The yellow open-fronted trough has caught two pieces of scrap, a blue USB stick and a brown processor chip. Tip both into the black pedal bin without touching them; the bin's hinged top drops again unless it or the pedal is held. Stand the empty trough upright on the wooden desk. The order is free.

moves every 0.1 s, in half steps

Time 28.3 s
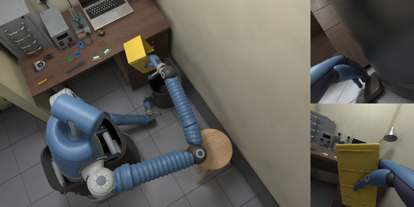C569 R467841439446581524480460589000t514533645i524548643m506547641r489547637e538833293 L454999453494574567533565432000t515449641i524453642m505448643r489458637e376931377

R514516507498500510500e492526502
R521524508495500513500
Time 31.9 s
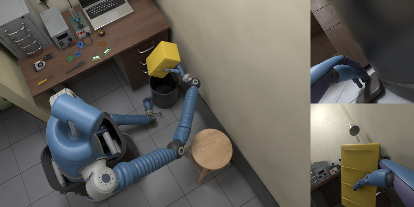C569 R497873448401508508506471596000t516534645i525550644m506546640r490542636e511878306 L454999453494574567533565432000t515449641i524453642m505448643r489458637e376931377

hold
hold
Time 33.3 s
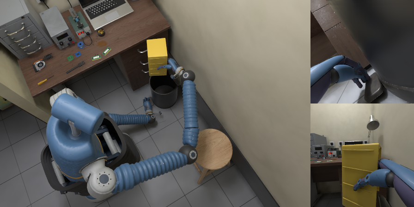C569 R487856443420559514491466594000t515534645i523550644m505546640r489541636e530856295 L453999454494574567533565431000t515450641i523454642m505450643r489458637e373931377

R499438465504502463500 L499474498
R499438465504502463500t495528494i496482491m500497499e541414470 L497476499
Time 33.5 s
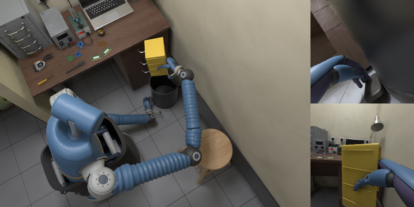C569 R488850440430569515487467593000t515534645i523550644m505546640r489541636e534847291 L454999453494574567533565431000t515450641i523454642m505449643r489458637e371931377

R498436468504502463500 L497476499
R497436475507502463500 L500476500
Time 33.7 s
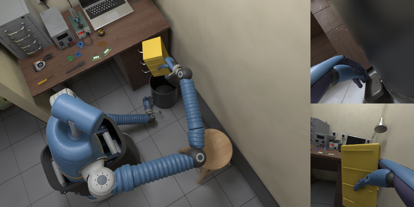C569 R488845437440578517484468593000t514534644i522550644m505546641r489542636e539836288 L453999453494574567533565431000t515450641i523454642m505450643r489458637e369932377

R494440492507502463500i497480491r501495498 L500476500t501505501i499501499m501504498
R490442511507500463500 L498474501t500512501i500500501m500503499r500497500
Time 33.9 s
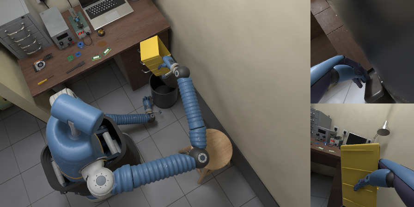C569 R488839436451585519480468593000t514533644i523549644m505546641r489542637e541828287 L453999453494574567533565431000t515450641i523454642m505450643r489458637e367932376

R485440534512498464500t496528495i497484493r501494497e501422539 L495468498t499512501i501500501m500503500
R482442551512498464500i496487494r501492495e492424554 L489460496m499502500
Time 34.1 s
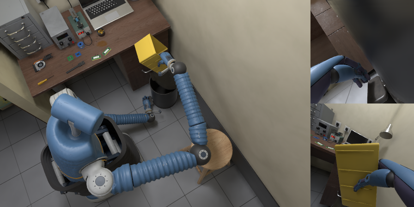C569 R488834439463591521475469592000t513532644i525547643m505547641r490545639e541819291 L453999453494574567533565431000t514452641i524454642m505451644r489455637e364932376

R482444564513498463500e485430562 L481448492t498512500i502497501m499500500r500497500
R480446569514498465500 L473438489t498510500i502499502m499502500r500499500e437502508
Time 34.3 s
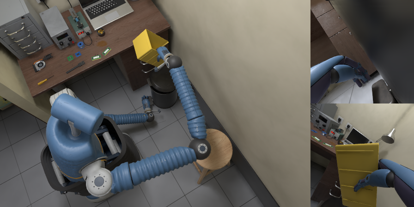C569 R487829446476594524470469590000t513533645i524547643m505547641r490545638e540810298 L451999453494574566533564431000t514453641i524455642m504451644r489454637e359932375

R479444572514498465500t499529495 L467426487t498513500i502496502m499499500r500497500e428500512
R479446572514498465500 L463422487t498509500i501500502m499502501r500501500e427498506
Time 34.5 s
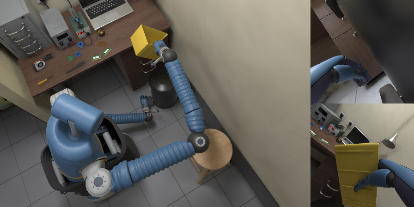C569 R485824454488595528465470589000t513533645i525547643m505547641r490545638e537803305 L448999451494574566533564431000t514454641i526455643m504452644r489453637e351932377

R474450572514498465500 L462420485t498512500i501497501m499498501r500498500
R470458572516498464500 L463420487t498508499i501501500m500502500r500503500
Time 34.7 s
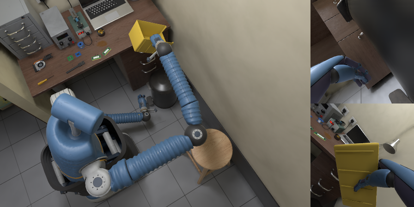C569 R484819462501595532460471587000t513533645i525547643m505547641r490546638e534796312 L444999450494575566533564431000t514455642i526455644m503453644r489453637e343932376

R459470572517498465500e457454569 L465428488t499511500i501497501m500498500r500499500
R451482574520498466500t500529495m500497499r501489493 L471438489t499507499i500502500m500502500r500503500
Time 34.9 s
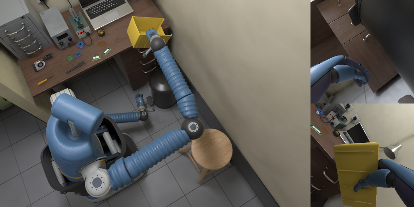C569 R480816470513592537456472585000t513533645i525547643m505547641r490546638e529790319 L440996448494575566533564431000t514455642i527454644m503453644r489454637e336931375

R440494575520496466500e450474572 L481454492t498510499i499498500m500498500r500498500
R434508575520494466500e446472572 L486472493t498513500i500495500m500494501r500495500
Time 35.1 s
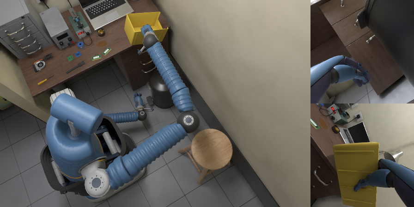C569 R477815477521589541452472583000t513533645i525547643m505547642r490546638e524787327 L438991448494575566533564431000t515455642i527454645m503453644r489454637e332930375

R428512578522494467500e442486574 L495484498t498517500i500491500m500491501r500495500
R428512576522494467500 Lt498520500i500490500m500491500r500491501
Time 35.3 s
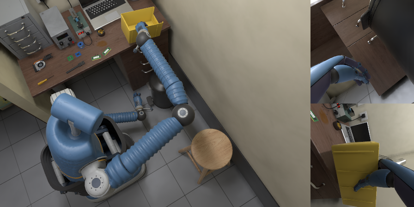C569 R468816488533581549446474580000t513533645i525546643m505548642r490548639e518783334 L437989447494574567533564431000t514461643i527449644m503448645r489450637e331930375

R430518573519496471500t501529495i496489495m500496498 Lt499518499i500490499m500489499r500490500
R437522567518496476500 Lt500515500i499493499m501493499r500490500
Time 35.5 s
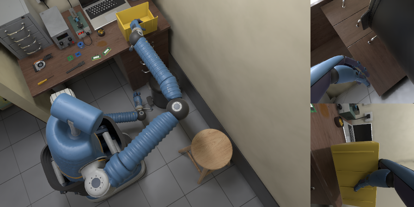C569 R462818497541573554441476577000t513533645i524546643m505548642r490548639e512785342 L437989447494574567533565431010t513468644i526442644m503442644r489444638e331930375

R448528558516496482500e448534558 Li498496499m502496499
R459530548512498488500e451532552
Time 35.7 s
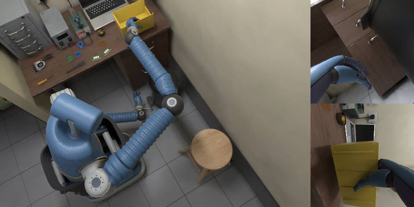C569 R456821504546567558438476575000t513533645i524547643m505548642r490548639e506787348 L437989447494574567533565431021t514474644i525439643m504438644r489438638e331930375

R471530538507498492500t502529495i497489494r500487491e462536540 Lm501500499
R479526525 Lt500503500i499500500
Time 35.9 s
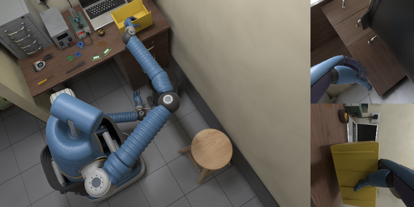C569 R453825508548564560437477574000t513533645i524546643m505548642r490548638e502790352 L437989447494574567533565431022t514476644i524438643m505438643r489438638e331930375

R489516514
R493506508 Lt501502500i499500499m501501499
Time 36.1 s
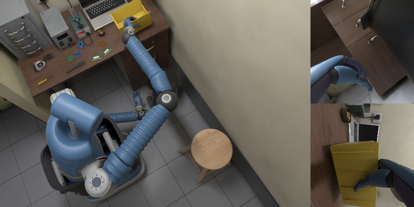C569 R452827510548564560437477574000t513533645i524547643m505548642r489548638e500792354 L437989447494574567533565431024t514477644i524438643m505438643r489438638e331930374

R496502502t503529495
hold
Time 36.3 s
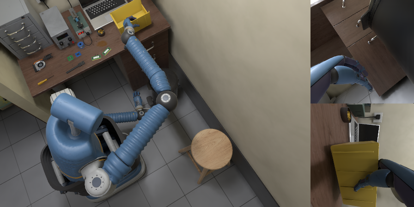C569 R451828511548564560437477574000t513533645i524547643m505548642r489548638e500793354 L437989447494574567533565431024t515478644i523439642m506439642r489438638e331930374

Lt500501500
hold
hold
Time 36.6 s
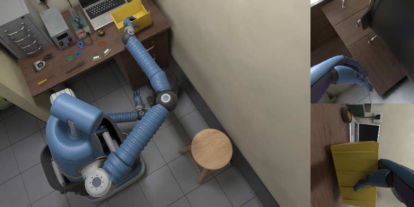C569 R451828511548564560437477574000t513533645i524547643m505548642r489548638e500793354 L437989447494574567533565431024t515478644i523439642m506439642r489438638e331930375

Rt504529495r502486491
L499496498
R500492496
hold
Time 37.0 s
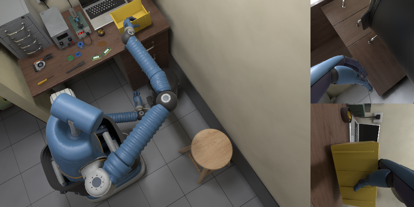C569 R451828511548564560437477574000t514533645i524547643m505548642r490548638e500793354 L437989447494574567533565431024t515478644i523439642m506439642r489438638e331930374

hold
hold
